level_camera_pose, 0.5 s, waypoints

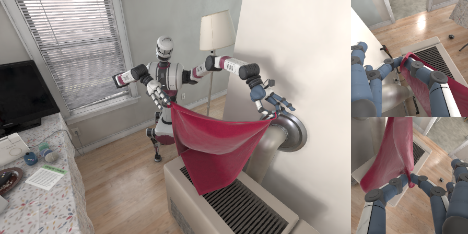R -48 429 749, 67 55 -49, -31 -39 -87, 0, tips 0 -11 144, 23 77 145, 0 5 148, -23 77 145. L 414 412 585, 29 58 -76, -96 17 -24, 0, tips 0 -1 141, 23 -78 145, 0 -16 146, -23 -78 145. Camera 1615, -2 57 82, 100 3 0
R488607437567555451469461413000t500500500i500500500m500500500r500500500 L603603396529558424404517476000t500500500i500500500m500500500r500500500

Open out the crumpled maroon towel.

R486607433565553446465457416000t500513495i500497501m500476486r500497501 L604603396529557424404516475000t500479485m500540474
